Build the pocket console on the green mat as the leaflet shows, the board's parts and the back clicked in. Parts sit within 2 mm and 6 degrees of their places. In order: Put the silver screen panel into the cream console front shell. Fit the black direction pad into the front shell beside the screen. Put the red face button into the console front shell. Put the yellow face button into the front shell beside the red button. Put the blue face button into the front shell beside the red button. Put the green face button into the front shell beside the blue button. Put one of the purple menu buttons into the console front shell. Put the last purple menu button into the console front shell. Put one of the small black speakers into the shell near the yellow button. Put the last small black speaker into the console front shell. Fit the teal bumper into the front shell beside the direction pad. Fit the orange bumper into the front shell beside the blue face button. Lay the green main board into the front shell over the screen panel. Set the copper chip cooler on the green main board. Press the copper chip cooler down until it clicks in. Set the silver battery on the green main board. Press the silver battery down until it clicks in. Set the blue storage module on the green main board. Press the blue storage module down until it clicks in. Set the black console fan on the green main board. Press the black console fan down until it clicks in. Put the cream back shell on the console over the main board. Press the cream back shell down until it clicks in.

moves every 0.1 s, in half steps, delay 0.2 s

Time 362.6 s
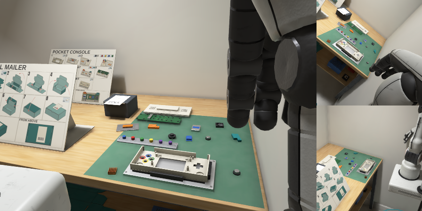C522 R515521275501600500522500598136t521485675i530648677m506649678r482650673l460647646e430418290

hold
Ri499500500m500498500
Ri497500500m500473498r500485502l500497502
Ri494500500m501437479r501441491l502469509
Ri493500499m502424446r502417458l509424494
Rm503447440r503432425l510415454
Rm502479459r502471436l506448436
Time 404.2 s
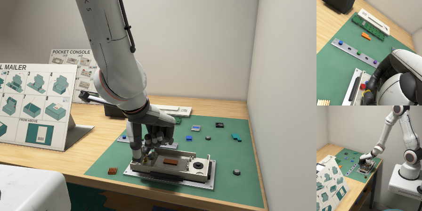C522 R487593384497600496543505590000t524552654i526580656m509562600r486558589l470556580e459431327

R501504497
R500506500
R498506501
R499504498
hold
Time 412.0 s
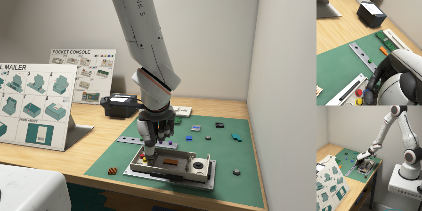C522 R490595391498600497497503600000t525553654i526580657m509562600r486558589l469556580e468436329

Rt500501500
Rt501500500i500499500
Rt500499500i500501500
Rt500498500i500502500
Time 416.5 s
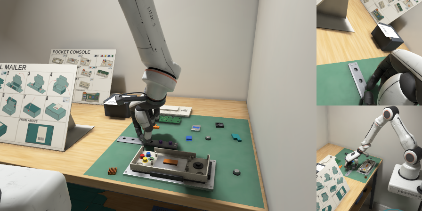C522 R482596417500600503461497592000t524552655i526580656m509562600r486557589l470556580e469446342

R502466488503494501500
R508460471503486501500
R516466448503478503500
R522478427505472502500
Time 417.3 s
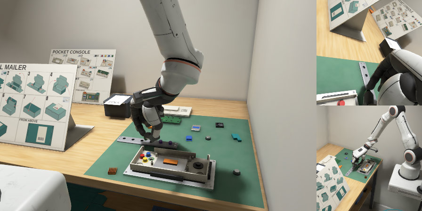C522 R488587399497600509440491580000t524552655i526580656m509562600r486557589l470556580e472440332

R515522451500480504500
R506530478
R500528494
hold
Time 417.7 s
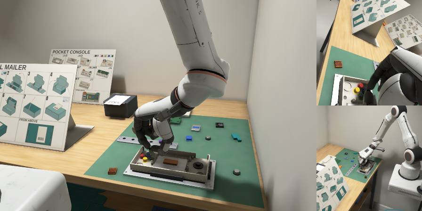C522 R492591386493599511428488568000t524552655i526580656m509562600r486557589l470556580e481444328

hold
hold
hold
R498502501499500498500
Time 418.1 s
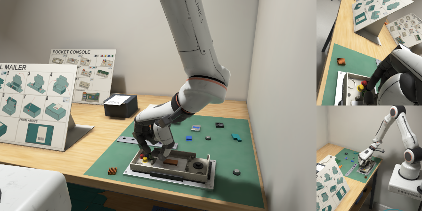C522 R492593386493599510428488568000t524552655i526580656m509562600r486557589l470556580e482445329

R499504503
R498504501
R499504498
R499506498
hold
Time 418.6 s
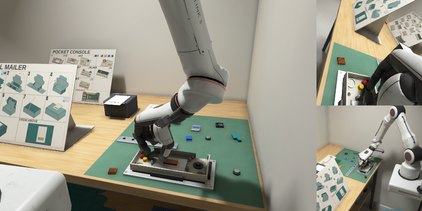C522 R492594386494599509428489568000t524552655i526580656m509562600r486557589l470556580e482446329

R499502498
hold
hold
hold
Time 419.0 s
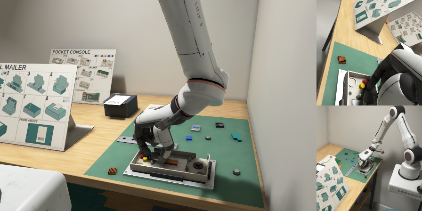C522 R492595386494599509428489568000t524552654i526580656m509562600r486557589l470556580e482446330

Rt500501500
Rt500501500i500499500
R498496501t500499500i500501500
Rt500498500i500502500
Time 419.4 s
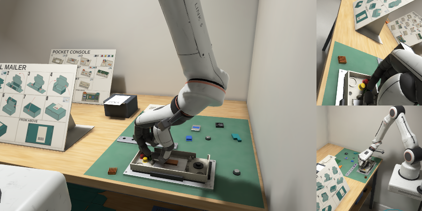C522 R492595386494599509428489568000t524552655i526580656m509562600r486557589l470556580e482446330

R499498498t500497500i500503500
Ri499503500m500500502r500500502l500500502
Rm500500503r500500503
Rm500500503l500500503
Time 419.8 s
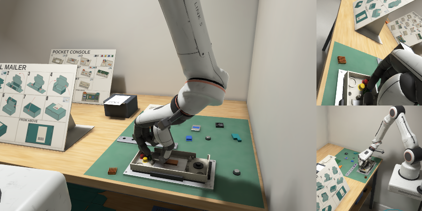C522 R492595386494599509428489568001t524550655i526582656m509562600r486557589l470556580e482446330

R497490499m500500503r500500502
R497476499r500500502
R504472505499508498500l501499501
R511476517499520498500
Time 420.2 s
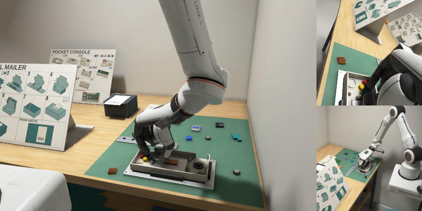C522 R492593386494599509428489568002t524549655i525584657m509561604r486557593l469556584e481445329

R517486528497530499500
R521494532497534499500
R521500532497534499500
R522502534497534497500
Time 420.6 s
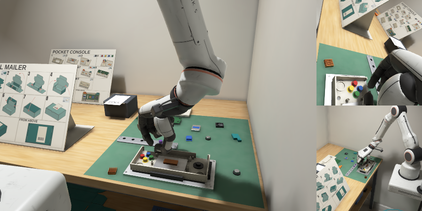C522 R495589391496600509440491580002t524549655i525584657m509561604r486557594l470555584e478442328

R522500534497534497500
R521500532499532498500
R524500533499532498500m500500501
R524502533497534499500
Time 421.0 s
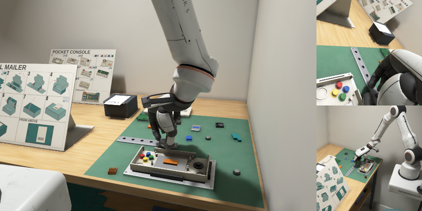C522 R500590399499600506465494594002t524549655i525584657m509561604r486557594l470555584e476441330

R522500534497534499500
R522500534497534497500
R517500526499524496500
R509500512499512498500
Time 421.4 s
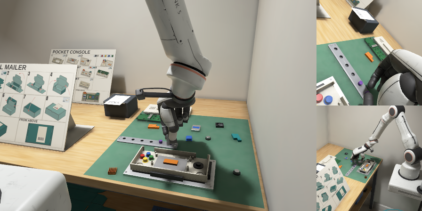C522 R505590406500600504487496599002t524549655i525584657m509561605r486557594l470555584e475442332

hold
hold
hold
R497518499
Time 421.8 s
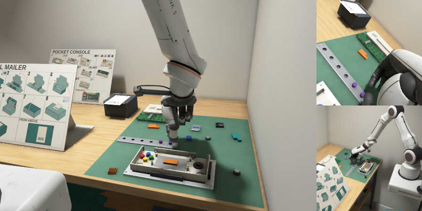C522 R507591409500600503495497600002t524549655i525584657m509561605r486557594l470555584e473442333

R497534499
R499534498
R499520498
R499508498
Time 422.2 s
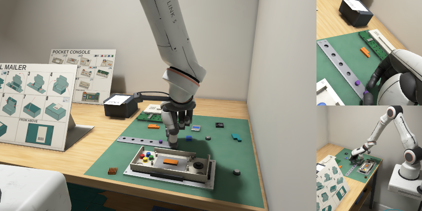C522 R507596409500600503495497600002t524549655i525584657m509561605r486557594l470555584e475444335

hold
hold
Rt500503500i500497500
Rt501505500i501495500
Ri501495500
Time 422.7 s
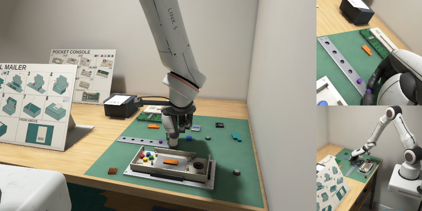C522 R507598409501600503495497600001t524550655i525584657m509561605r486557594l470555584e476446336

Rt500504500i501495500
Rt500500499i500499499m500501500
Rm500501498r500500498l500501498
Rm500500496r500500496l500501497
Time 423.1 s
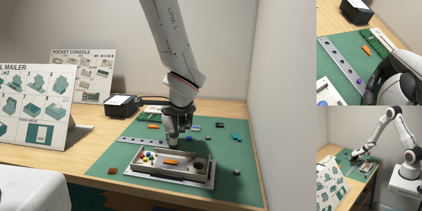C522 R507598409501600503495497600000t524553655i526580657m509561605r486557594l470555584e476446336

R499498498t500501500i500498500m500500496
R499496498i500498500r499501497l501500498
R499494498m500500498
hold
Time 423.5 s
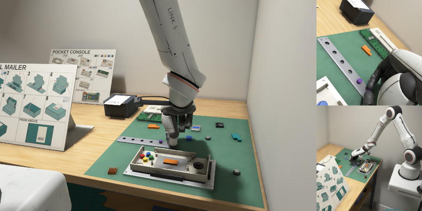C522 R507597409501600503495497600000t524553654i526580657m509562601r486557590l470556582e476446336

R499496498
R499496498
R499494498
R499490498
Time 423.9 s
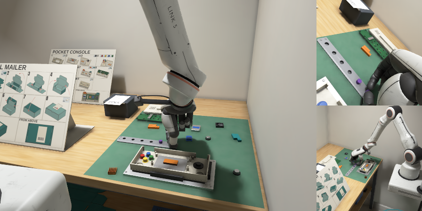C522 R507597409501600503495497600000t524553655i526579657m509562600r486558589l470556581e476446336

R499482498
R497474499500502500500
R496468495500516500500
R494472490498530501500
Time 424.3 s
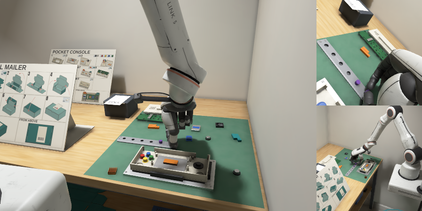C522 R507594408501600503495497600000t524553655i526579657m509562600r486558589l470556581e475445335

R491478484498538501500
R487484479498538501500
R486488475497536499500
R486492475497534499500
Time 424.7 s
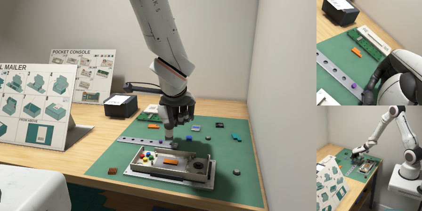C522 R506589406500600502518498598000t524553655i526579657m509562600r486558589l470556581e469439332

R486494475498532501500t500502499
R489496477498530501500
R490498480497528499500
R488498481497528499500
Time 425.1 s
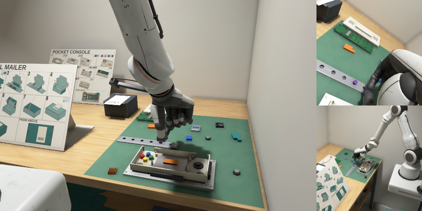C522 R503587401500600501545499589000t524553655i526579657m509562600r486558589l470556581e462433329

R488498481498528501500
R490498480498528501500
R489500478498528501500
R489500478498530501500
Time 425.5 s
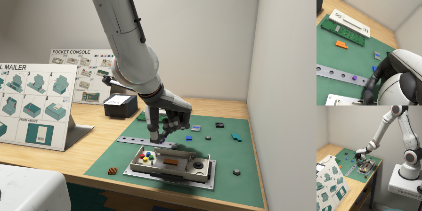C522 R500587397499600501562500579000t524553655i526579657m509562600r486558589l470556581e458432329

R489500477498532501500
R490498476498534501500
R489498472498536501500
R487500473498538501500
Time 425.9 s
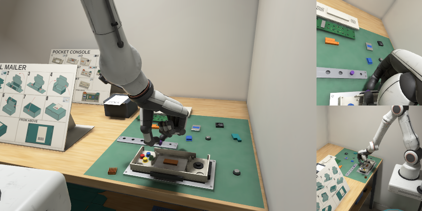C522 R498587392498600501578502562000t524553655i526579657m509562600r486558589l470556581e454430329

R487500473496538501500
R487500473496536501500
R487500473498538501500
R487500473498538501500
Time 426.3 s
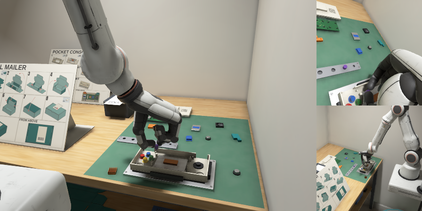C522 R494587385495600501594504534000t524553655i526579657m509562600r486558589l470556581e449429329

R488500475498538501500
R488500475498538501500
R490502474498536501500
R490502474499538503500
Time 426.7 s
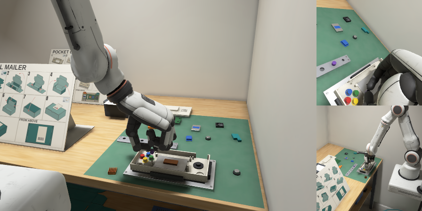C522 R492587380495600502599505509000t524553655i526579657m509562600r486558589l470556581e447429330

R490508476501538502500
R490516480500536500500
R495526487498522501500
R500530496498508501500
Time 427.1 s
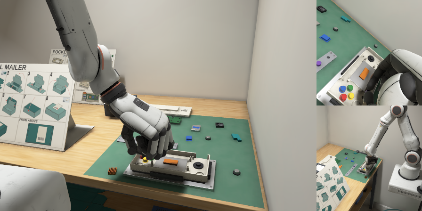C522 R489589375494600505597507477000t524553655i526579657m509562600r486558589l470556581e445430333

R503520501
hold
hold
hold
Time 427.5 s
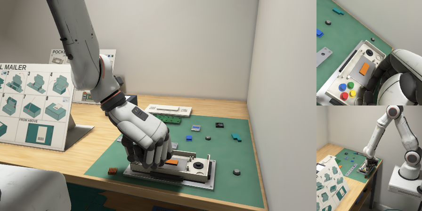C522 R489594374494600504596507474000t524553655i526579657m509562600r486558589l470556581e446433337

R499500498
hold
R499502498
R499504498
R502504499
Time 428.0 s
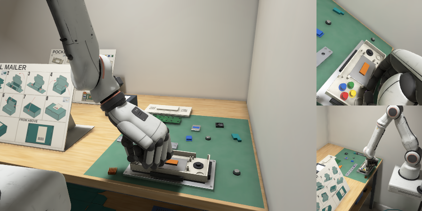C522 R488594374494600504596507474000t524553655i526579657m509562600r486558589l470556581e446433338

R502504499
hold
hold
hold
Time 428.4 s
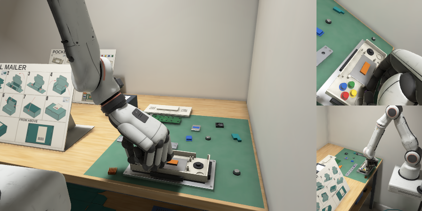C522 R489595374494600504596507474000t524553655i526579657m509562600r486558589l470556581e447434339

R499498498i500499500
Rt501500500i500499500
Rt500499500i500501500
Rt500498500i500502500
Rt500496500i500505500m500500501r500500501
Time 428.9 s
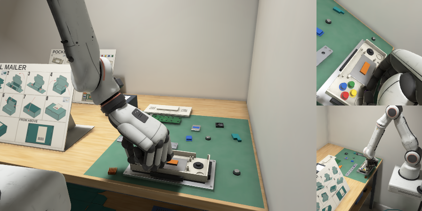C522 R489595374494600504596507474000t525553655i526579657m509562600r486558589l470556581e447434339

Rt500497500i499504500m500500503r500500502l500500502
Rr500500503
Rm500500503r500500503l500500503
R500490500m499500503
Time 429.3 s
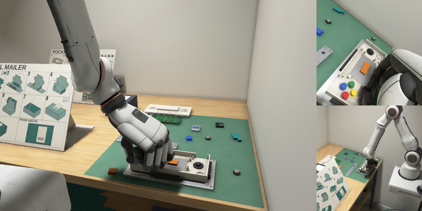C522 R489595374494600504596507474002t524549655i525584657m509562602r486558591l470556582e447434339

R500476500r500499502
R503470514499496498500
R509478539499488496500
R516488567499482496500
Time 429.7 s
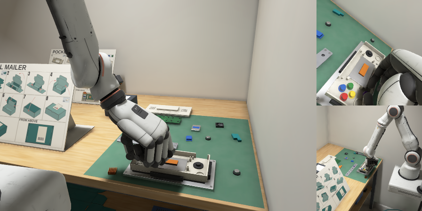C522 R489592375495600504596506474003t524549655i525584657m509561605r486557593l469556584e446432337

R521496586498478494500
R525500596497476493500
R524502598499476492500
R524504592502478493500i501499499
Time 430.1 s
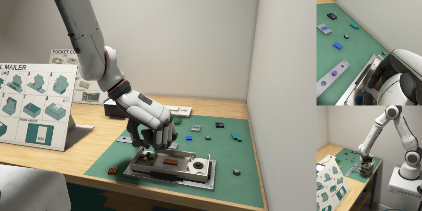C522 R493590393498600501600502490003t524549655i525584657m509561605r486557594l469556584e446436342

R519504574502482495500
R513502553502486495500
R504498522
hold
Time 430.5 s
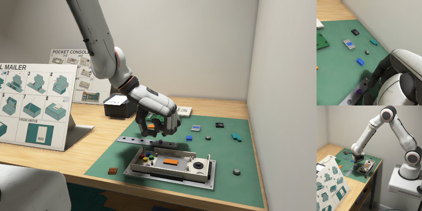C522 R497591409502600500600498503003t524549655i526584657m508561605r486557594l469556584e447441347

Ri499500500
hold
R501510497
R502530499
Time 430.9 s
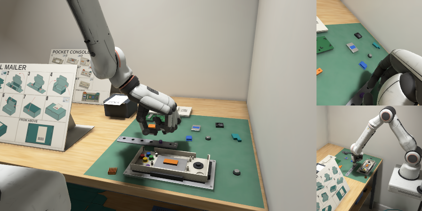C522 R498591410503600501600497505003t524549655i526584656m508562605r486557594l469556584e447442348

R500536500
R499526498
R499512498503500501500i501500500
hold
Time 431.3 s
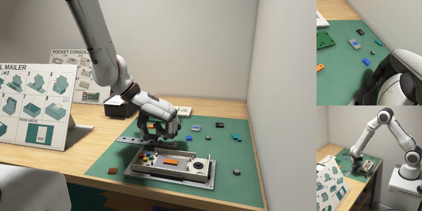C522 R498597411503600501600497505003t524549655i525584657m508562605r486557594l469556584e448445352

hold
Ri499500500
hold
Rt500505500i500495500
hold
Rt500505500i500495500
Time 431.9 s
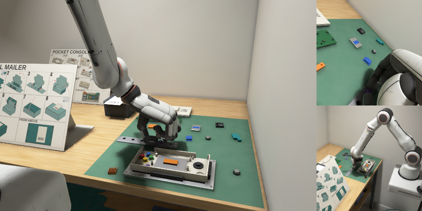C522 R498598411502600502600498505003t524549655i526584657m508562605r486557594l469556584e449446352

Rt500499500i500499500
Rt500500499i500498499m500500499r500501498l501500499
Rm500500497r500501497l501500498
Rt500502499m500500496r500501496l501500497
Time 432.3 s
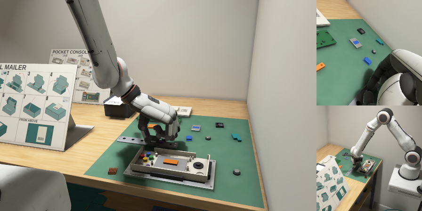C522 R498598411502600502600497505000t524553655i526581657m509561605r486557594l469556584e449446352

Ri500498499
R499496498t500501500l500500498
R499496498m500500499r500500499
R499496498
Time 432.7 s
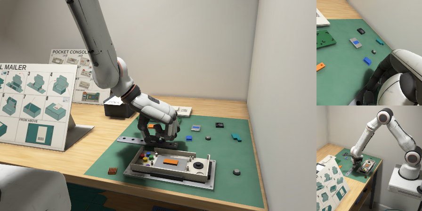C522 R498598411502600502600497505000t524553654i526580657m509562601r486558590l470556581e449446352

R499496498
R500494500
R500494500t500502499
R501488497
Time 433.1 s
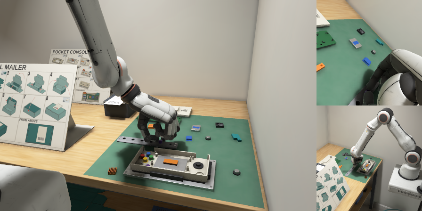C522 R498597411502600502600497505000t524553655i526579656m509562600r486557589l470556580e449446352

R501478497
R504466488500504500500
R511458468499512498500
R522462442501518497500
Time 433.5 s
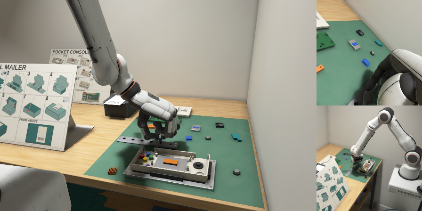C522 R498594411503600502600497505000t524553655i526579656m509562600r486557589l470556580e448444350

R534478418501522497500
R538492401500524496500
R540498400500526496500
R539498403499526496500
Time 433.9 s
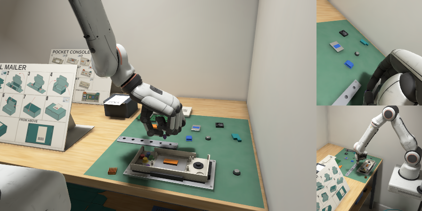C522 R503587399504600502600496493000t524553654i526579656m509562600r486557589l470556580e449438343

R538500401498524494500
R535504409498522494500
R528514420499520496500
R519522450499514496500
